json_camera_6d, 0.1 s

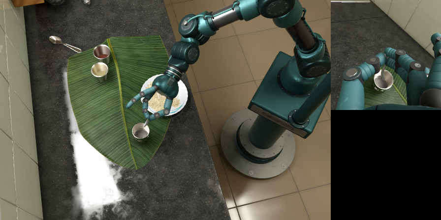R -52 18 1203, -48 87 -11, -86 -50 -11, 0, tips 0 -9 143, 35 77 145, 12 5 146, -12 5 146, -35 78 145. Camera 2195, 2 -43 -90
{"arm": {"position": [-0.052, 0.018, 1.203], "rotation": [0.151, -0.039, -0.988, -0.861, -0.495, -0.112], "gripper": 0.000, "thumb": [0.000, -0.009, 0.143], "index": [0.035, 0.077, 0.145], "middle": [0.012, 0.005, 0.146], "ring": [-0.012, 0.005, 0.146], "little": [-0.035, 0.078, 0.145]}}

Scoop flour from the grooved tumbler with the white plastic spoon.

{"arm": {"position": [-0.062, 0.029, 1.220], "rotation": [0.085, -0.105, -0.991, -0.866, -0.500, -0.021], "gripper": 0.000, "thumb": [0.000, 0.011, 0.132], "index": [0.035, 0.077, 0.146], "middle": [0.012, -0.012, 0.137], "ring": [-0.012, -0.012, 0.136], "little": [-0.035, 0.078, 0.145]}}
